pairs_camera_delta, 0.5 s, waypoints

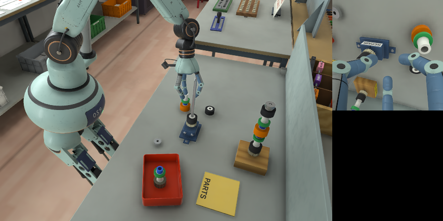R 86 -67 1031, 5 91 40, 74 -31 59, 42, tips 0 -27 147, 26 15 147, -26 15 147. Base. Camera 745, 1 -76 -65

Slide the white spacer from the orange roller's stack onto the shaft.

position x=-2 y=-27 z=+54 rotation rx=+16.3 ry=-1.9 rz=+2.6 grip=-21 thumb thumb_x=+0 thumb_y=+7 thumb_z=-2 index index_x=-9 index_y=-5 index_z=-2 middle middle_x=+8 middle_y=-5 middle_z=-2
